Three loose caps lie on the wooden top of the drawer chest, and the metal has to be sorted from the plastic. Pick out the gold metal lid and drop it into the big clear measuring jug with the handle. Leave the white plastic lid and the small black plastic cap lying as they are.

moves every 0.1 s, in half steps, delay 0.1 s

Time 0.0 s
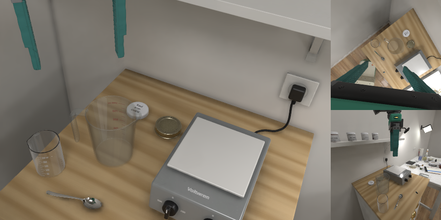C543 R468589371500600500595500532128e381544337

hold
R513512509504498500500
R532530520512494499500
R553546533517492497500
R564556543521492497500
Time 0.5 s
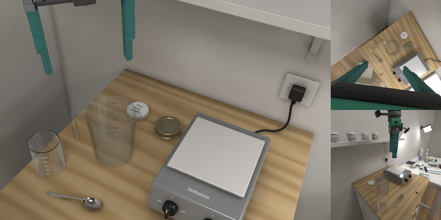C543 R473593375500600506594498535128e383545338

R571560546525492499500e548530528
R573562545525490499491e553542533
R573564545525492499500
R573562545525494499491
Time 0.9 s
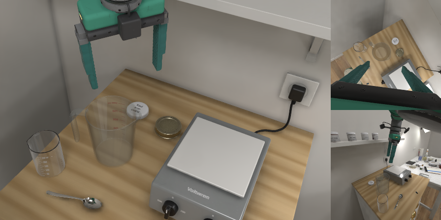C543 R488607385500597523591491540119e394551344

R571562546525494499500
R568566547525494499491e562524515
R565568550524494501500e565524512
R559570552523494503500e567532513
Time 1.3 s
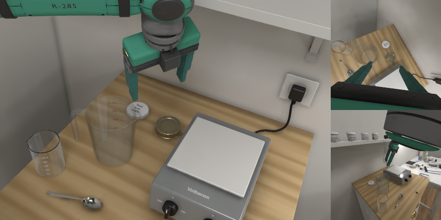C543 R504621395498592540589484542100e408558349

R549574554519492503500e564542511
R536578558516490504500e560546510
R520582559512488504500e554550509
R505584558506486505500e548554506
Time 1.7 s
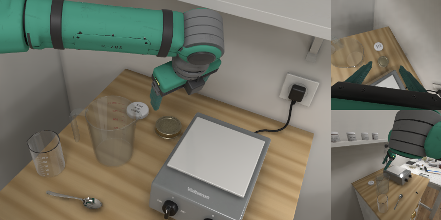C543 R514638407492586550587481546100e423566351

R493586555500482504500e547556505
R487586545496480504500e544558502
R484574532493482505500e538550499
R489556517491486505500
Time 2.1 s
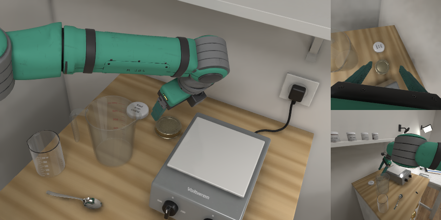C543 R512657418481586547580486558100e434578352

R492532507493490501500
R496512503497496501500
hold
hold
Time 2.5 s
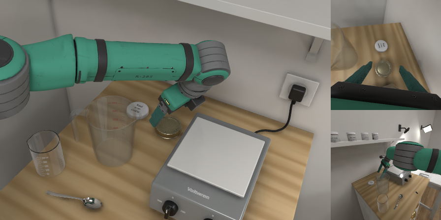C543 R511663419477588542577490563100e439584352

R498502499
R500512500496496500500
R499524502490494502500
R498534499488492501500
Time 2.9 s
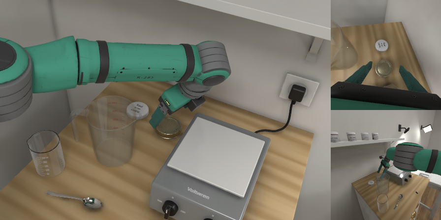C543 R511665419476589539576492565100e440585352

R498536499488492501500
R498536499488494501500
R499530497491496500500
R498522499496496500500
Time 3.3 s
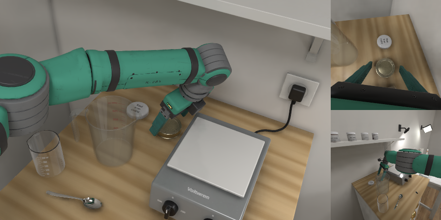C543 R510673419474592530572498569100e445592351

R500512500497498501500
hold
R500502500
R500500500500500500460
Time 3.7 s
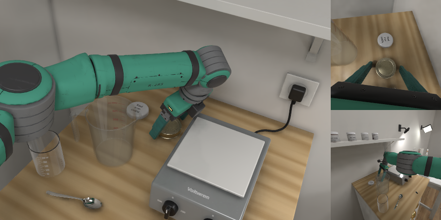C543 R510675419473592528571500570100e447594350

R500500500500500500460e503494499
R500500500500500500460e503494499
R500500500500500500490e503498499
R500500500500500500490
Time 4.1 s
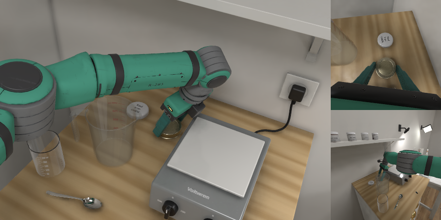C543 R510675419473592527571500570074e448593350

R500500500500500500490
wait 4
R497480496503502499500
R495456493504506500500
R493434488510512498500
R491422482514518498500e438438512
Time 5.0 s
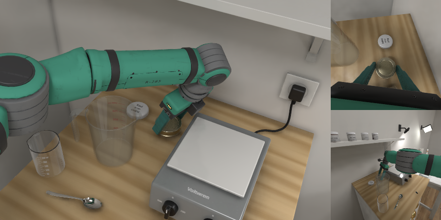C543 R510670418474592530573498568074e444590351

R490408479516522499500e435426506
R489404477514524498500e437428502
R482402478507520499500e439434497
R470406479502516501500e445438493
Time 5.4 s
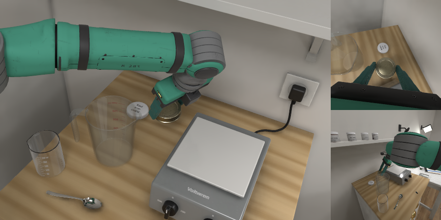C543 R508651413481587545583489555074e430575352

R454418475495512502500e440446490
R437434469490508502500e431454490
R423458462487504503500e425466490
R414480457487502505500e421476488
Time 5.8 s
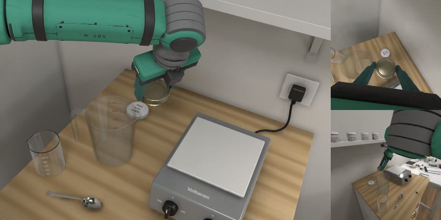C543 R498633408485588545588491546074e415563351

R416498458487500505500e428488489
R427508464487498505500e440496490
R444514472489498504500
R461512480492500503500
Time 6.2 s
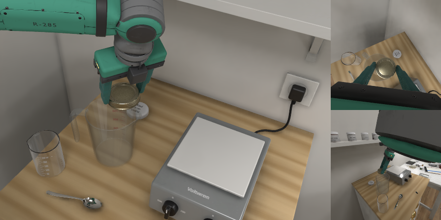C543 R480631399483591538589497546074e399559348

R482506487
hold
R498500499
R496502504
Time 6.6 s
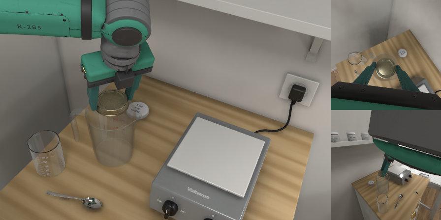C543 R476633395482592535589500546074e395560348

R496502503
R498518499
R501534498
R504540500e506516505
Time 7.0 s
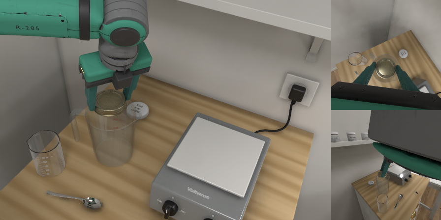C543 R475635396482592534588500547074e394561348

R503538499500500500500
R503530499
R500520500500500500510
R500510500500500500506
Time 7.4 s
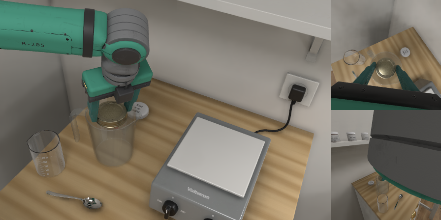C543 R475643396482592534589500547074e395565349

hold
R500502500
hold
R498500499
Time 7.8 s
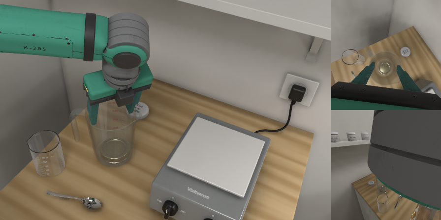C543 R475644396482592535589500546080e395566349

hold
hold
hold
R499476497
